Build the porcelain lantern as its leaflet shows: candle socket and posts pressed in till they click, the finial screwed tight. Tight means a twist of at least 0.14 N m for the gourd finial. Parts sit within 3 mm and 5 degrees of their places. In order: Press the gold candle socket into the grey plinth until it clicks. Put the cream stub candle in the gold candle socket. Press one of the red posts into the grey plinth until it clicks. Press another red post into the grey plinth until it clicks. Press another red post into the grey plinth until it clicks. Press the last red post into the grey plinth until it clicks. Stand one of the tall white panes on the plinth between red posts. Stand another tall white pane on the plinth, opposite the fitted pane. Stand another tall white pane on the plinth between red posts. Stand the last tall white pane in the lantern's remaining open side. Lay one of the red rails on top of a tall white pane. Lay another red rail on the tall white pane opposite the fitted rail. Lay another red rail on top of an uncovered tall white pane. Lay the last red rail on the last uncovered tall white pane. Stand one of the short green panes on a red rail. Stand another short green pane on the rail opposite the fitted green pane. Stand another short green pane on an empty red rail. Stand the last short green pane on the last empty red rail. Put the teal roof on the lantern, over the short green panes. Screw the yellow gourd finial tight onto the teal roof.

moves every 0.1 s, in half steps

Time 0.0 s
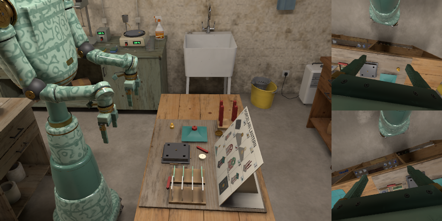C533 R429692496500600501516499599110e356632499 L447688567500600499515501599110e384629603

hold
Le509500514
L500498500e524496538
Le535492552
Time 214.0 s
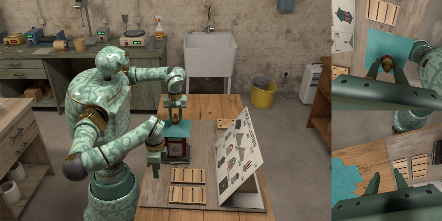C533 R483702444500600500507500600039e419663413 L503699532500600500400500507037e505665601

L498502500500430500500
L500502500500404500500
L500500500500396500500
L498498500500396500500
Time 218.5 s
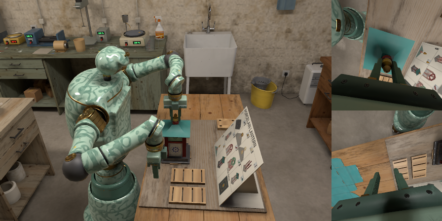C533 R483702444500600500507500600039e419663413 L503699532499600500600501497027e501647604

L498502500500542500500
L498502500500538500500
L500502500500536500500
L500500500500536500500
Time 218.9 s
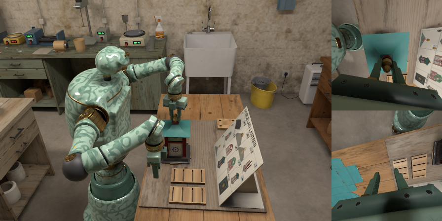C533 R483702444500600500507500600039e419663413 L503699532500600500592500461027e503651604

L500500500500554502500
L500502500500584502500
L500502500500584500500
L500502500500560500500
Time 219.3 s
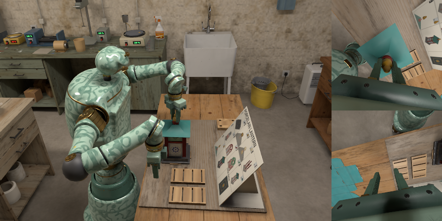C533 R483702444500600500507500600039e419663413 L503699532500600500560500420027e504657603

L500502500500542500500
L500502500500536500500e503522495
L500502500500536500500
L500502500502536500500
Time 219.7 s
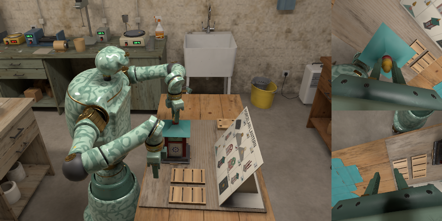C533 R483702444500600500507500600039e419663413 L503699532499600500533500406027e505662603

L500502500502554500500
L500502500500584500500
L500502500500584500500e501522494
L500502500500560500500
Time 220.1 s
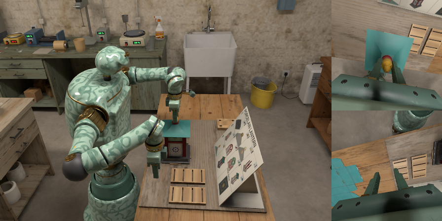C533 R483702444500600500507500600039e419663413 L503699532499600500482500402027e505666601

L500502500502542500500e500500498
L500502500502536500500e500492500
L502502500500536500500e500492500
L502500500500536500500
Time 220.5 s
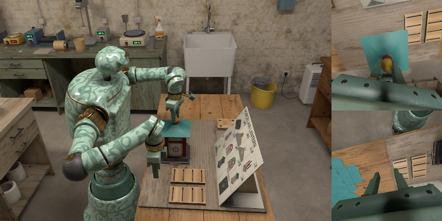C533 R483702444500600500507500600039e419663413 L502699532499600500453500412027e505666601

L502500500500554500500e500500500
L502502500500584500500e500498500
L502502500500602500500e500500500
L500502500500608500500e500504498
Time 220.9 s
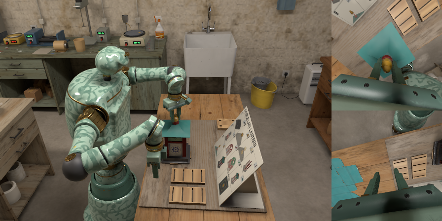C533 R483702444500600500507500600039e419663413 L503699532499600500412500452027e505666601

L500502500500590500500e500504498
L500500500500560500500e500500500
L500500500500542500500
L500500500500536500500e500502500
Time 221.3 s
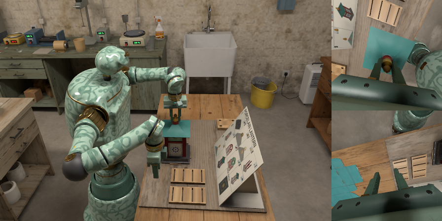C533 R483702444500600500508500600039e419663413 L503699532500600500400500503027e505667601

L500500500500534500500e500496500
L500500500500536500500
L500500500500556500500
L500502500500584500500
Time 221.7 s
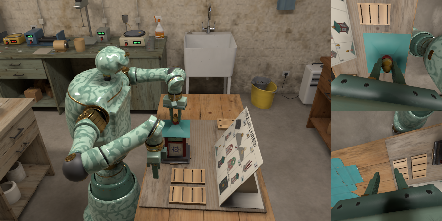C533 R483702444500600500508500600039e419663413 L503699532500600500407500535027e505668601

L500502500500574500500
L500502500500536500500
hold
hold
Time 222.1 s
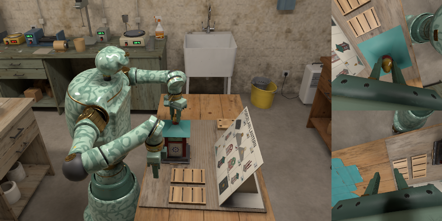C533 R483702444500600500507500600039e419663413 L503699532500600500424500565027e505671600

L500500500500498500510
hold
hold
L498500500
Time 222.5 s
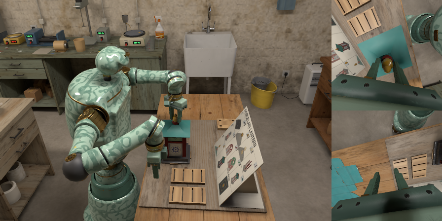C533 R483702444500600500507500600039e419663413 L503700532500600500423500564037e505671600

L498500500500490500500
L498500500500450500500
L500498500500412500500
L500498500500396500500
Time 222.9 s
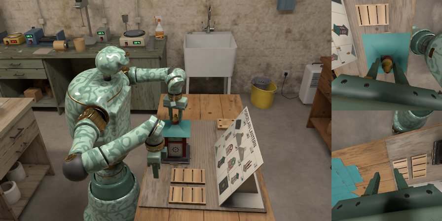C533 R483702444500600500507500600039e419663413 L503700532500600500403500524037e505667601

L498498500500394500500
L498498500500394500500
L498498500500394500500
L498498502500394500500
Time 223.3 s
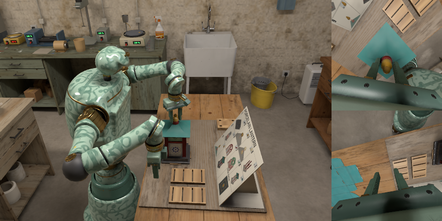C533 R483702444500600500507500600039e419663413 L503700532499600500416500446037e504657603

L500498502500394498500
L500498500500394498500
L498498500500394500500
L498498500500394500500
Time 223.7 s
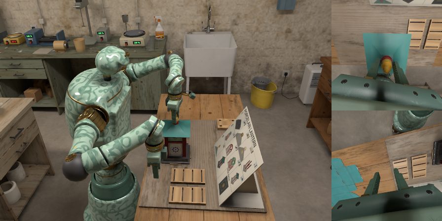C533 R483702444500600500507500600039e419663413 L503700532500600500481500402037e501646604

L498498500500394500500
L498498500500392500500
L498498500500394500500
L500498500500396500500
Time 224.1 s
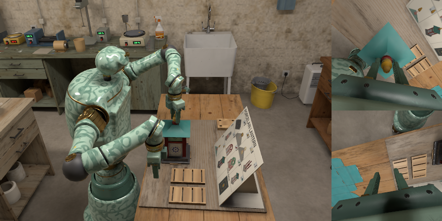C533 R483702444500600500507500600039e419663413 L503700532500600500558500419037e497636604

L500498500500394500500
L498498500502394500500
L498498502502394500500
L498498500500394500500e482476493
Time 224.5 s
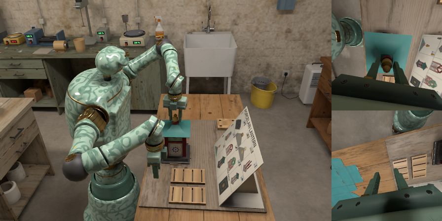C533 R483702444500600500507500600039e419663413 L503700532500600501599500487037e491627601

L498500500500394500500e496494499
L500500502500394500500e502502502
L500500502500394500500e502502502
L498498500500394500500e500500500
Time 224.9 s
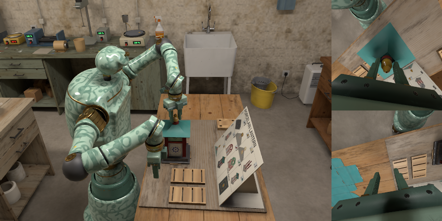C533 R483702444500600500507500600039e419663413 L503700532499600500578500563037e490626601

L498498500500392500500e500500500
L500500500502394500500e502504502
L500500500502404500500e500500500
L498500500500442500500
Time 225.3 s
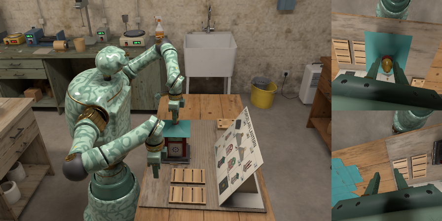C533 R483702444500600500507500600039e419663413 L503700532499600500516500599037e490627601

L498498500
hold
L500498500500500498463
hold
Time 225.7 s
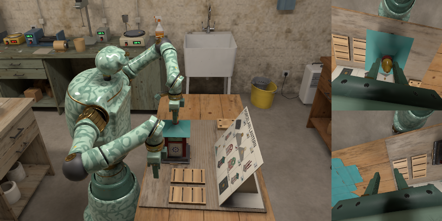C533 R483702444500600500507500600039e419663413 L503700532500600500513500599035e490626601

hold
hold
L498500500500512502500
L498500500500552502500
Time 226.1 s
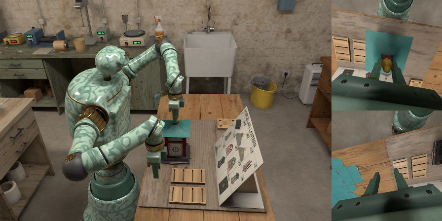C533 R483702444500600500507500600039e419663413 L503700532500600500522500598027e490626601

L500500502500590500500
L500500502500606500500
L500500500500610500500
L500500500500608500500
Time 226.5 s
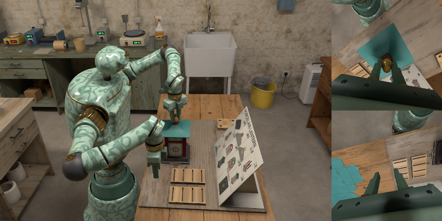C533 R483702444500600500507500600039e419663413 L503700532500600500585500553027e496636604

L500500500500608500500
L500500500500610502500
L500500500500608502500
L500500500500608500500
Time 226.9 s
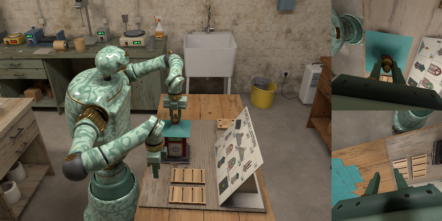C533 R483702444500600500507500600039e419663413 L503700532499600500596501473027e501646604

L498502500500610500500
L498502500500610500500
L500502500500608500500
L500502500500608502500
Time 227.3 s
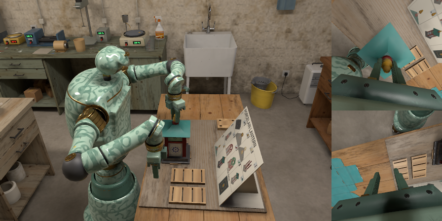C533 R483702444500600500507500600039e419663413 L503700532500600500545500411027e504656604

L500502500500608502500e508552488
L500502500500608500500
L500502500500608500500e502532489
L500502500500608500500e500514492
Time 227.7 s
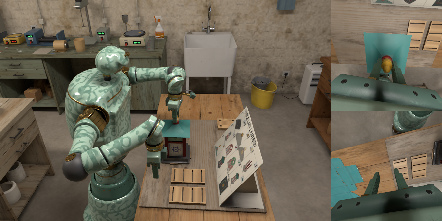C533 R483702444500600500507500600039e419663413 L503700532499600500465499406027e505666602

L500502500500610500500e500504498
L500502500502610500500e500500498
L500502500502610500500e500500498
L500502500500608500500e500500500
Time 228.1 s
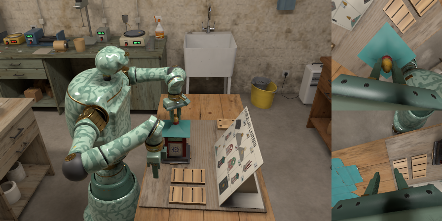C533 R483702444500600500507500600039e419663413 L503700532500600500407500463027e505666601

L500502500500608500500e500500500
L500500500500610500500e500504500
L500500500500610500500
L500502500500610500500
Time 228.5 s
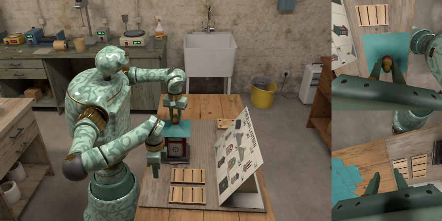C533 R483702444500600500507500600039e419663413 L503700532500600500410500544027e505668601

L500502500500598500500
L500502500500558500500
hold
hold
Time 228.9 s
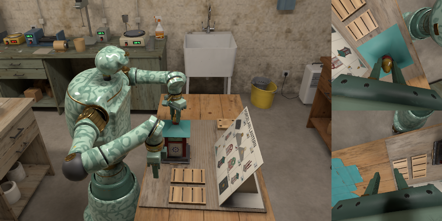C533 R483702444500600500507500600039e419663413 L503700532500600500432500573027e505673599

L500500500500500500510
hold
hold
L498500500500470500500
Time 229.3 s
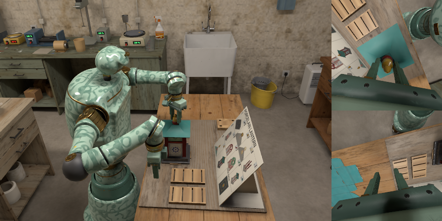C533 R483702444500600500507500600039e419663413 L503700532499600500430500571037e505673599

L498500500502426500500
L498498500500398500500
L498498500500392500500
L498498502500394500500e498460513
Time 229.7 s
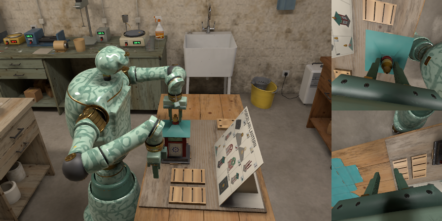C533 R483702444500600500507500600039e419663413 L503700532499600501400499504037e505665601

L500498502500394498500
L500498500500392498500
L498498500500392500500
L498498500500392500500
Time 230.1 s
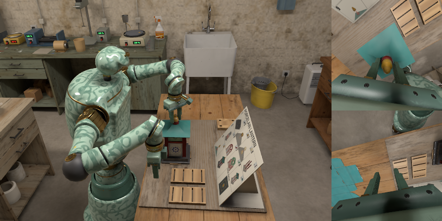C533 R483702444500600500508500600039e419663413 L503700532500600501429500430037e503655604

L498498500500392500500
L498498500500392500500
L498498500500394500500
L498498500500394498500
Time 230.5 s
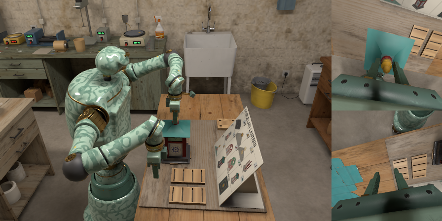C533 R483702444500600500508500600039e419663413 L503700532499600500503500400037e500644604

L500498502500392498500
L498498500500392500500
L498498500500392500500
L500498500500392500500
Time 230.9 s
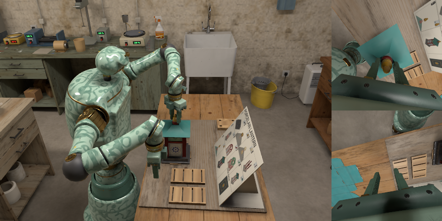C533 R483702444500600500507500600039e419663413 L503700532500600500575500434037e496634603

L498498500500392500500
L498498500500392500500
L500498500500392500500e484478491
L500498500502392500500e496494499
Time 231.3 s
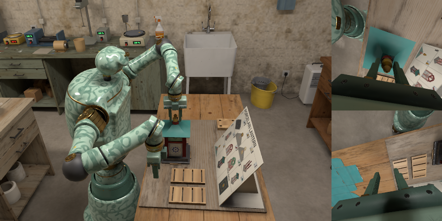C533 R483702444500600500507500600039e419663413 L503700532500600500599500511037e491627601

L500500502502392500500e495494497
L498500500500392500500e496494499
L498498500500394500500e498498500
L498498500500420500500e500500500
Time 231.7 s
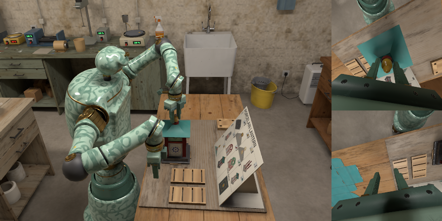C533 R483702444500600500507500600039e419663413 L503700532499600500562500578037e490626601

L500500502500464500500
hold
L498500500500500500463
hold
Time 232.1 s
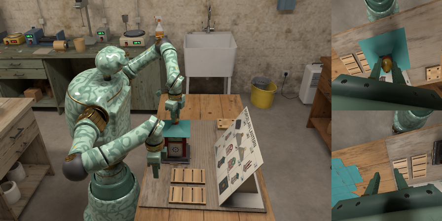C533 R483702444500600500507500600039e419663413 L503700532499600500555500583027e490626601

hold
hold
hold
L498500500500530500500
L500500500500574500500
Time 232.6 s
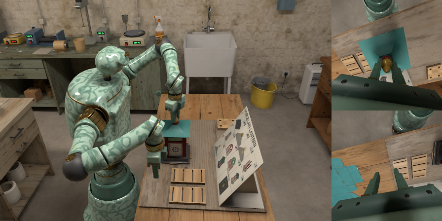C533 R483702444500600500507500600039e419663413 L503700532499600500562500578027e491627601

L500500500500602500500
L500500500500608500500
L500500500498610500500
L500500500498608500500
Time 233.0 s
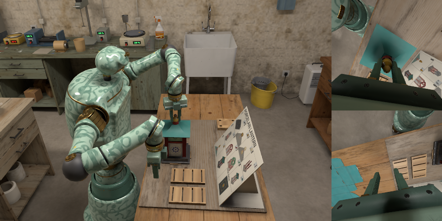C533 R483702444500600500507500600039e419663413 L503700532500600500598500521027e497637604

L500500502500608500500
L500500502500610500500
L500500500500610500500
L500500500500608500500
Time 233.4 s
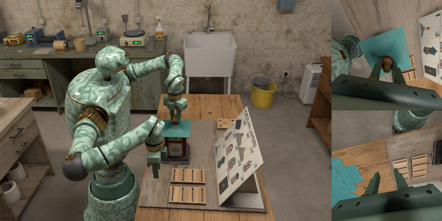C533 R483702444500600500508500600039e419663413 L503700532500600500575500434027e502648605

L500500500500610500500
L500500500500610500500
L500502500500608500500
L500502500500608500500
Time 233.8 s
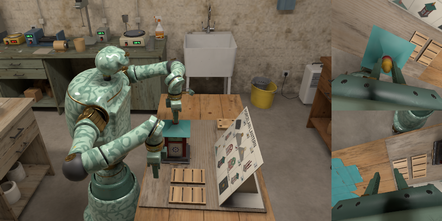C533 R483702444500600500507500600039e419663413 L503700532500600500511500401027e504658603

L500502500500608500500
L500502500500610500500
L500502500500610500500e502530489
L500502500500610500500e501512494
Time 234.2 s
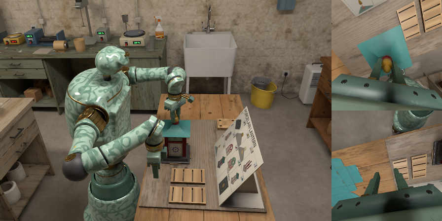C533 R483702444500600500507500600039e419663413 L503700532499600500427499431027e505666601

L500502500500610500500e500504498
L500502500500608500500e500502498
L500502500500608500500e500496500
L500500500500608500500e500504500
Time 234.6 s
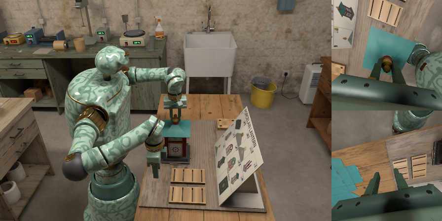C533 R483702444500600500507500600039e419663413 L503700532500600500400500508027e505667601

L500500500500590500500
L500502500500560500500
L500502500500542500500
L500502500500538500500
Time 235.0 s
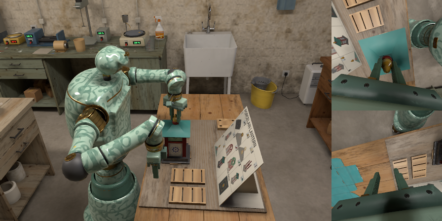C533 R483702444500600500507500600039e419663413 L503700532500600500417500556027e505670600

L500502500500536500500
L500502500500536500500
L500502500500526500500
L500500500500490500500
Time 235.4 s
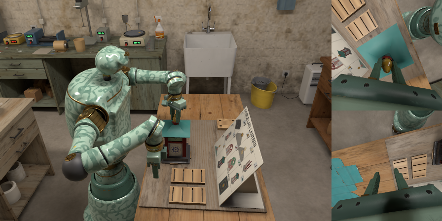C533 R483702444500600500507500600039e419663413 L503700532500600500434500575027e505672599

L500500500500480500500
hold
hold
hold
